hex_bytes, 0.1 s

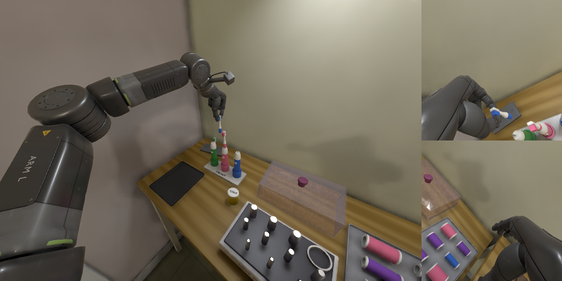R 464 243 30, 0 100 0, 41 0 91, 96, tips 15 -12 123, 21 106 124, 4 106 125, -13 107 122, -28 104 102. L 17 242 534, -1 100 1, -53 1 -85, 3, tips 15 -33 124, 16 -57 125, 6 -45 63, -10 -43 56, -22 -42 50. Base. Head 24 25. Camera 500, -4 55 83, 100 7 0

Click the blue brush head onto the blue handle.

80080080080080080000080080080080080080080080080080080080080080080090F86E8048037FC84BFFF800800800800800800800800800800800800800800800800800800800800
